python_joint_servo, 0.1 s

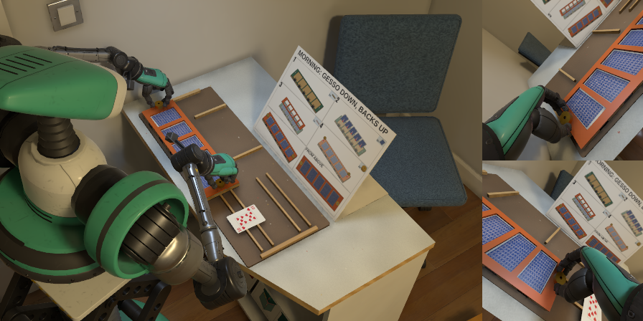R joints 25 17 -55 108 -8 -88 66, 441 -14 829, 5 2 -100, 98 -18 4, 21, tips 14 28 124, 23 63 125, 6 64 125, -10 43 56, -22 42 51. L joints 72 65 -93 80 101 -30 -27, 549 346 829, 2 1 -100, -85 53 -1, 21, tips 14 -27 124, 23 -63 125, 6 -62 125, -10 -43 56, -22 -42 51. Torso joints 298. Base. Camera -326 -750 2099, 51 44 -74, 66 -75 1
right.servo_j([0.443, 0.303, -0.953, 1.885, -0.137, -1.541, 1.157])
right.gripper.move(0.021)
right.move_thumb(0.014, 0.028, 0.124)
right.move_index(0.023, 0.063, 0.125)
right.move_middle(0.006, 0.064, 0.125)
right.move_ring(-0.010, 0.043, 0.056)
right.move_little(-0.022, 0.042, 0.051)
left.servo_j([1.259, 1.126, -1.627, 1.399, 1.763, -0.519, -0.472])
left.gripper.move(0.021)
left.move_thumb(0.014, -0.027, 0.124)
left.move_index(0.023, -0.063, 0.125)
left.move_middle(0.006, -0.062, 0.125)
left.move_ring(-0.010, -0.043, 0.056)
left.move_little(-0.022, -0.042, 0.051)
torso.move(0.298)
base.move(0.000, 0.000, 0.000)

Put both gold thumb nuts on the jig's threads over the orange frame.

right.servo_j([0.446, 0.301, -0.955, 1.883, -0.128, -1.539, 1.141])
right.gripper.move(0.022)
right.move_thumb(0.014, 0.027, 0.124)
right.move_index(0.023, 0.064, 0.125)
right.move_little(-0.021, 0.041, 0.051)
left.servo_j([1.265, 1.124, -1.632, 1.405, 1.742, -0.519, -0.429])
left.gripper.move(0.022)
left.move_thumb(0.014, -0.026, 0.124)
left.move_index(0.023, -0.064, 0.125)
left.move_middle(0.006, -0.063, 0.125)
left.move_little(-0.021, -0.041, 0.051)
